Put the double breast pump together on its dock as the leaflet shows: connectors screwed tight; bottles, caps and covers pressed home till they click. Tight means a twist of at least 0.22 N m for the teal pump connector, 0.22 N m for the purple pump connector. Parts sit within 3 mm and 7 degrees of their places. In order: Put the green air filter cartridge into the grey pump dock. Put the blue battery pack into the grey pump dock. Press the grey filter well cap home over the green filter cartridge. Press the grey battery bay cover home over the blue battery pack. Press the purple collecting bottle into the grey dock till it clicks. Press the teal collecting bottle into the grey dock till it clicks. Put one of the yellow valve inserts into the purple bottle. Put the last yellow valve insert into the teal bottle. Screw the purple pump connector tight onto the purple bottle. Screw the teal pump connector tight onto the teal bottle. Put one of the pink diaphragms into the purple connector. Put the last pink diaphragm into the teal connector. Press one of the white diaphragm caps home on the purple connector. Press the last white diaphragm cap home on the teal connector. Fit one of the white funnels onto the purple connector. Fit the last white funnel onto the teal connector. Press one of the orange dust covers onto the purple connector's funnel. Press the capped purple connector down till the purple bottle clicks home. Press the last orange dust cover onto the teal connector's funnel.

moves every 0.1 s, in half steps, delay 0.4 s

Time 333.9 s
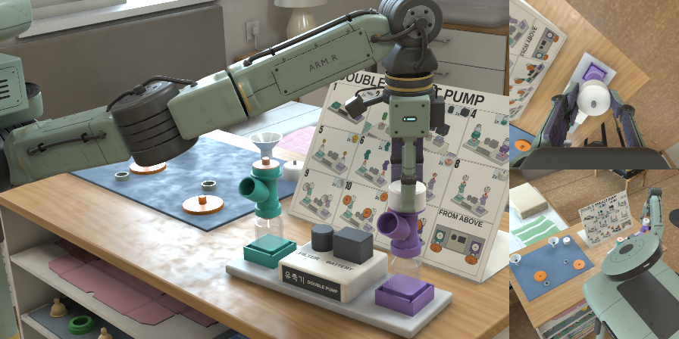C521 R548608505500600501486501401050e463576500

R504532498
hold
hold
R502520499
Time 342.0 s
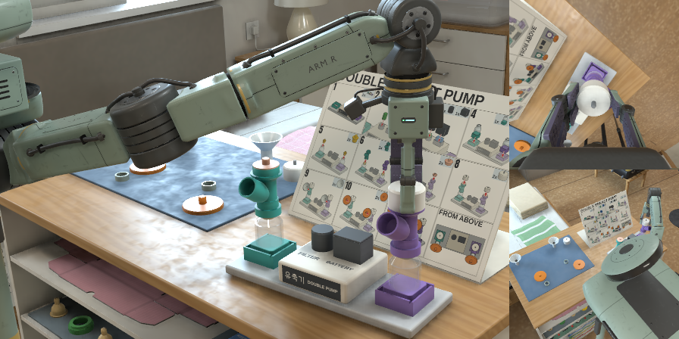C521 R548608506501600501485501401050e463577500

R502498499
R501496497
R501500497
R500506500
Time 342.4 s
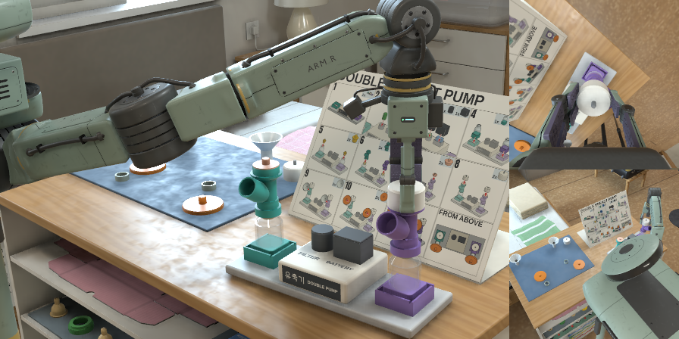C521 R548608506501600501485501401050e462577499

R500512500
R502516499
R502522499
R502526499
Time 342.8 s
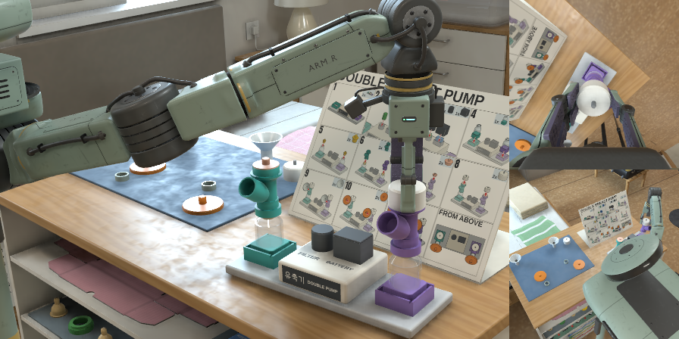C521 R548608505501600501486501401050e463576500

R502532499
R504534498
hold
R504534498499500503500
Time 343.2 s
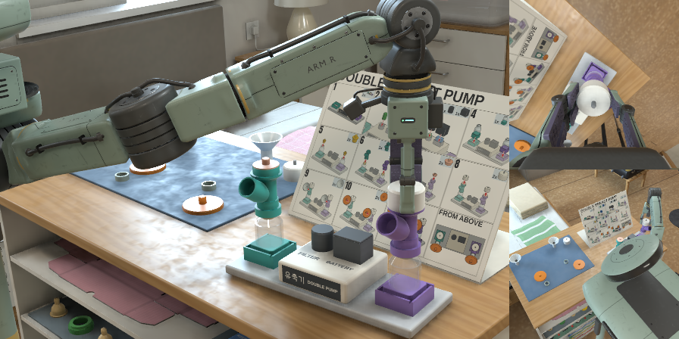C521 R548608506501600501486501401050e463577499

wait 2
R502524499e497506495
R501514502501500502500e495498496
R501506502
R501500502
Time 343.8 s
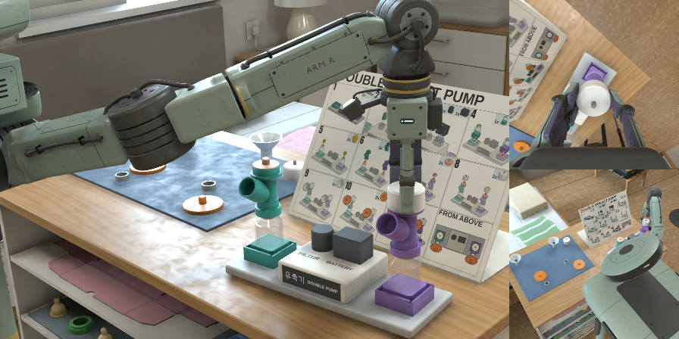C521 R548608506501600501485501401050e463577499

R501498502
hold
hold
R500496500
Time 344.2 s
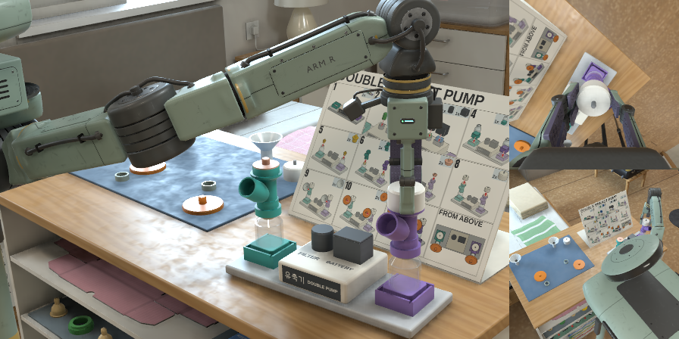C521 R548608506501600501485501401050e462576499

R501498497
R501500497
R501506497500500500500
R500512500
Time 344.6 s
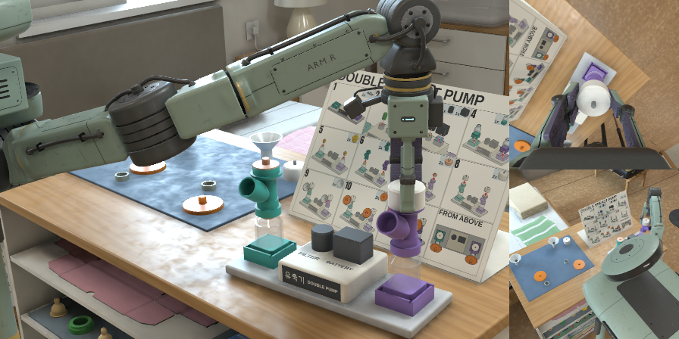C521 R548608506501600501486501401050e462576500

R500516500
R502522499
R502528499
R502532499
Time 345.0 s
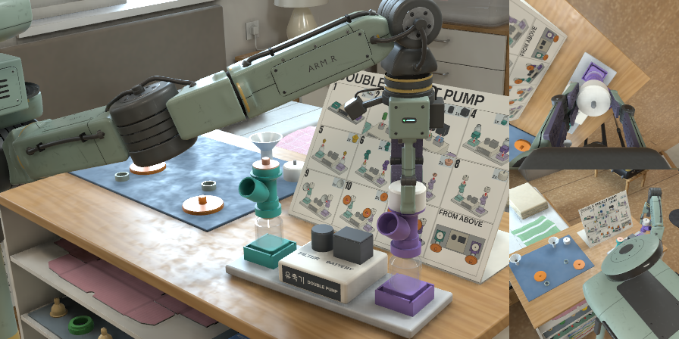C521 R548608505501600501486501401050e463576500

R504534498
R504536498499500503500
hold
hold
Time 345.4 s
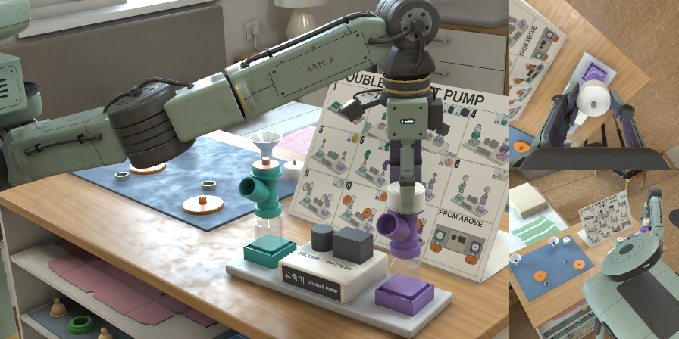C521 R548608506501600501486501401050e462577499

R502524499
R501514502501500502500
R501506502
R501498502
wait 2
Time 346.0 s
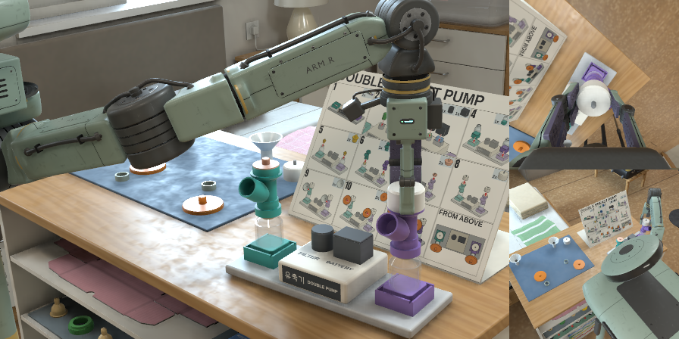C521 R548608506501600501486501401050e462577499

R498498501
hold
hold
hold
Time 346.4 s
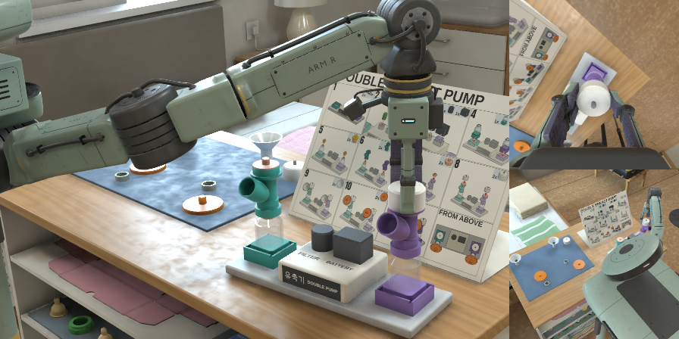C521 R548608506501600501486501401050e462577499

R502498499
R501496497501500502500
R501500497
R499506498
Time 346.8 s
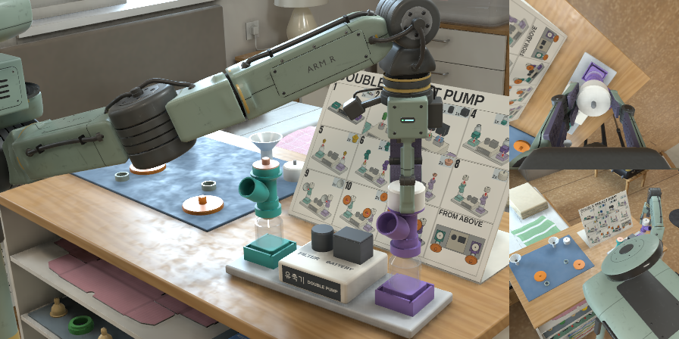C521 R548608506501600501486501401050e462577499

R500512500
R500516500
R502522499
R502526499
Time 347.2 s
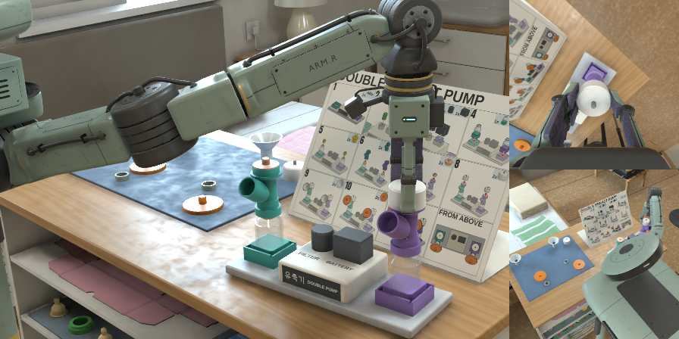C521 R548608505501600501486501401050e463577500

R502532499
R504534498
hold
R504536498
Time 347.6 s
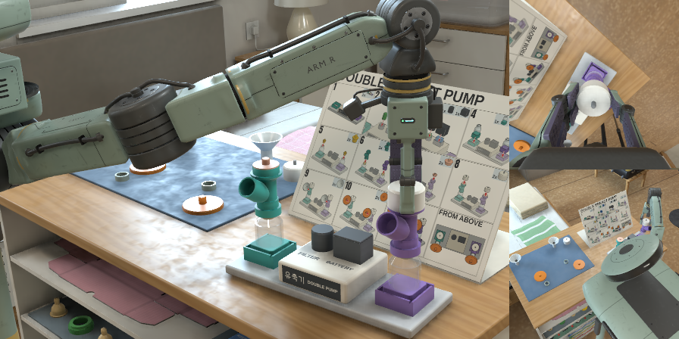C521 R548608505501600501486501401050e463577499

hold
R504536498499500503500
R504534498
R502524499e495506494
R501514502501500502500e495498496
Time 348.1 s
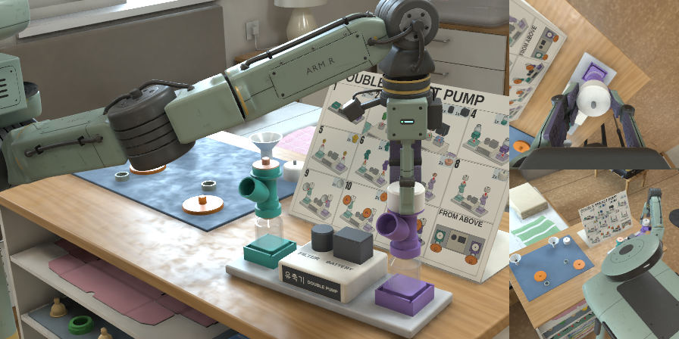C521 R548608505501600501486501401050e463577499

R501506502
R501498502
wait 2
R498498501502500499500
hold
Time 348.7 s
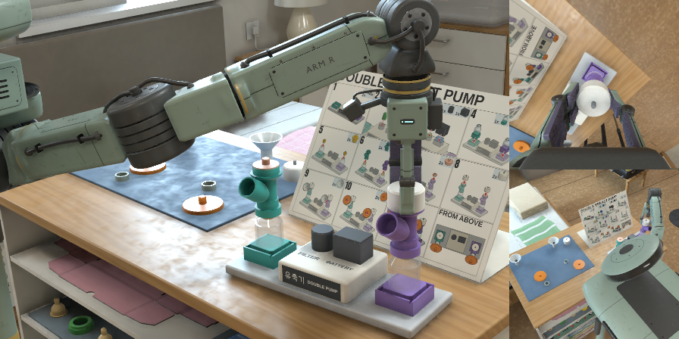C521 R548608505501600501486501401050e462576499

hold
hold
R502498499501500502500
R504496498499500503500
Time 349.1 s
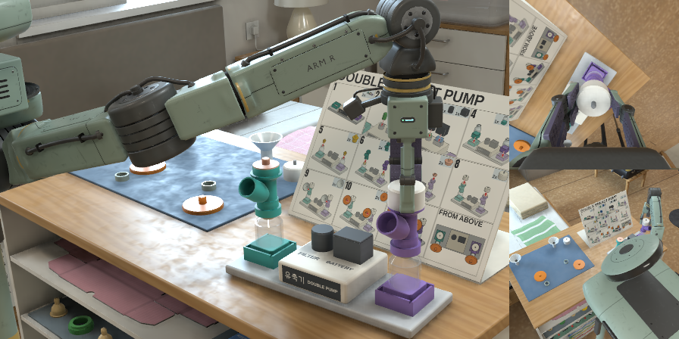C521 R548608506501600501486501401050e462576499

R502500499
R499508498
R499512498
R499516498
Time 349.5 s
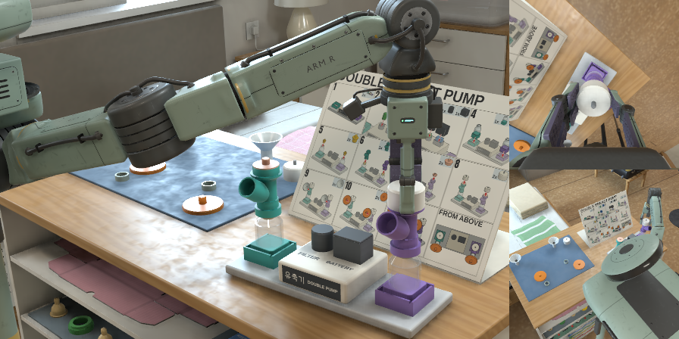C521 R548608506501600501486501401050e462576499

R502522499
R502528499
R502532499
R504534498
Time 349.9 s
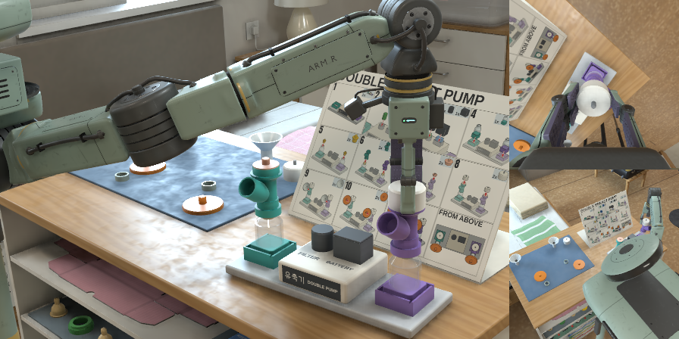C521 R548608505501600501486501401050e463576500

R504536498
hold
hold
R502524499
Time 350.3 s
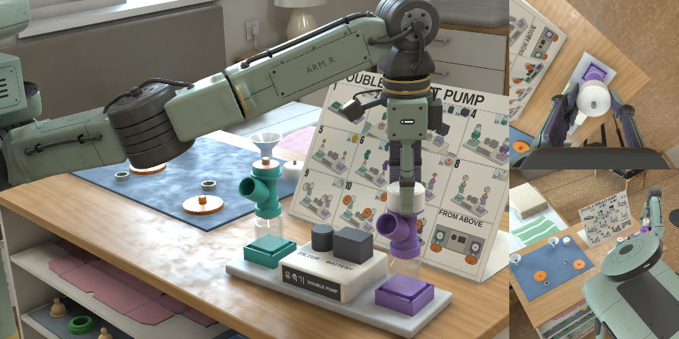C521 R548608505501600501486501401050e462577499

R503514501501500502500
R501506502
R501498502
R501496502
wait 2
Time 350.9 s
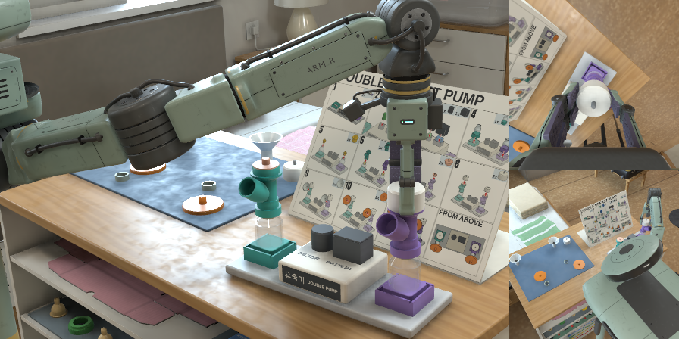C521 R548608505501600501486501401050e462577499

hold
R499498498
R501498497
R501502497
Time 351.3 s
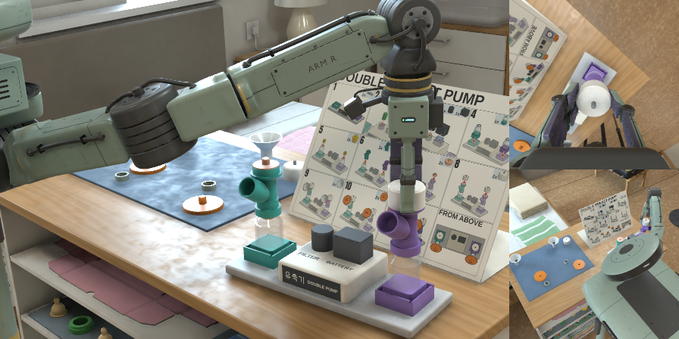C521 R548608506501600500486501401050e463577500

R502508499
R502512499
R502516499
R502522499
R502528499
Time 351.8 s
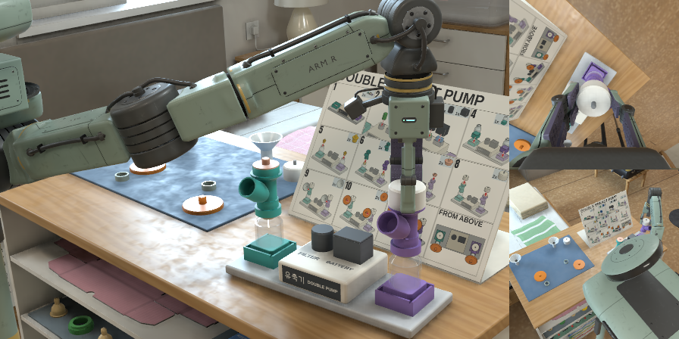C521 R548608505501600501486501401050e463577500

R502532499
R504534498e495510491
R504536498
hold
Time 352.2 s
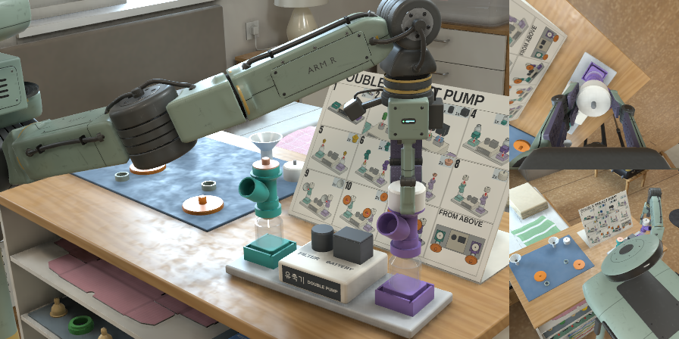C521 R548608505501600501486501401050e463577499

R504536498499500503500
hold
R504534498
R502524499
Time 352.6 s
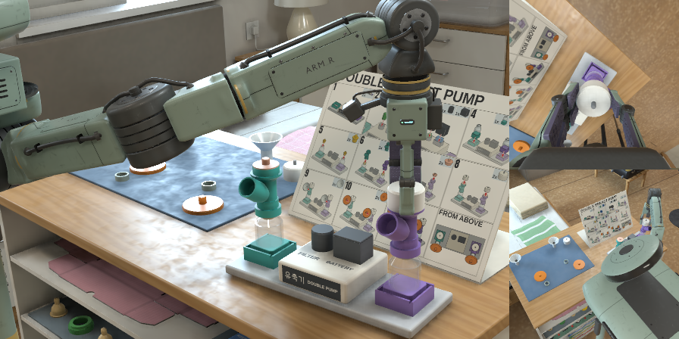C521 R548609506502600501486501401050e462577499

R503514501501500502500
R501506502
R501500502
R499498503
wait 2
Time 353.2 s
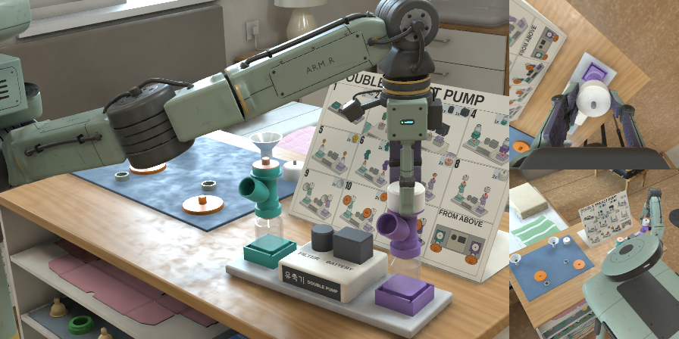C521 R548609506501600501486501401050e462577499

hold
hold
hold
R502498499
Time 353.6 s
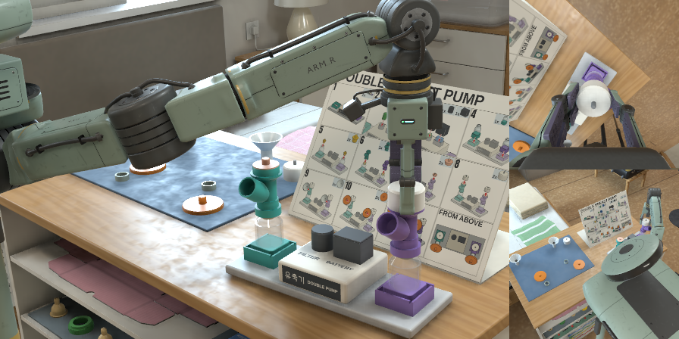C521 R548608506501600500486501401050e462577499

R503496496501500502500
R503500496
R501508497
R500512500
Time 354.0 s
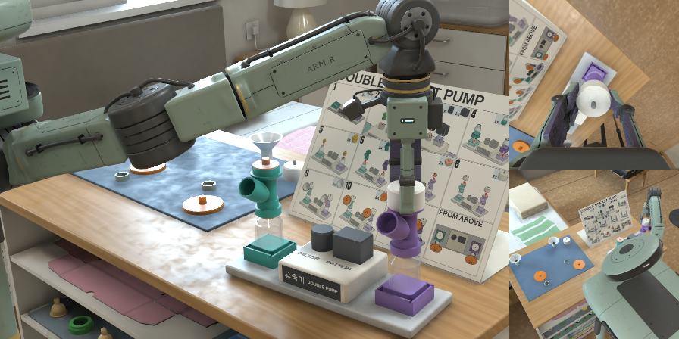C521 R548608506501600500486501401050e462577499

R500516500
R502522499
R502528499
R502532499
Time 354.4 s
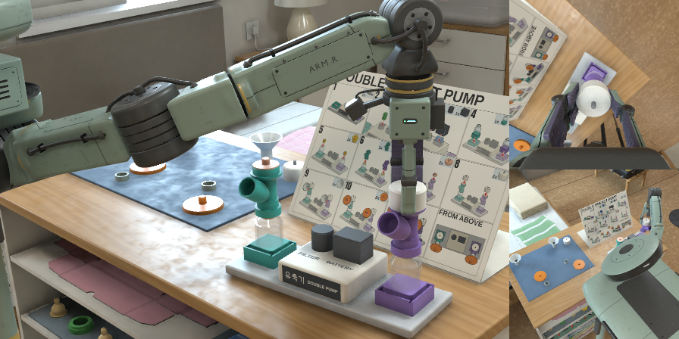C521 R548608505500600501486501401050e463577500

R504534498
R504536498
hold
hold
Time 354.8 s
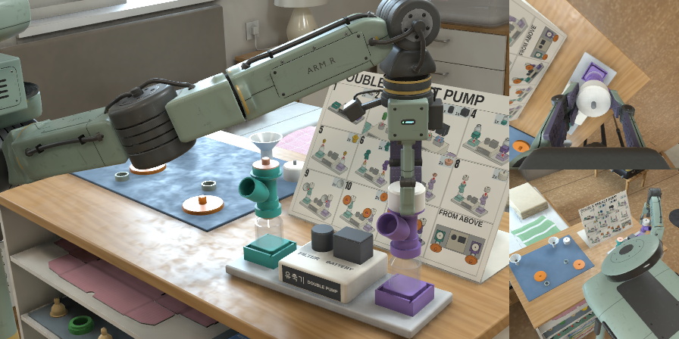C521 R548609505501600501486501401050e462577499

R502524499
R501514502
R501506502500500500500
R501500502
R501498502
hold
